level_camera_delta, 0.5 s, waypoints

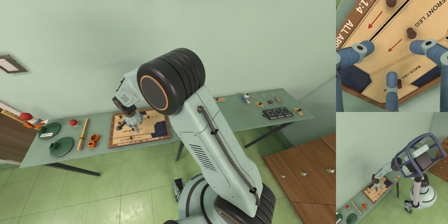R -199 632 333, -1 100 0, -40 -1 92, 55, tips 0 -36 147, 31 18 147, -30 17 147. Base. Camera 713, 0 82 57, 100 0 0

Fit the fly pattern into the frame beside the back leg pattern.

R688493477499493499501t500500500i500500500m500500500 B500500500
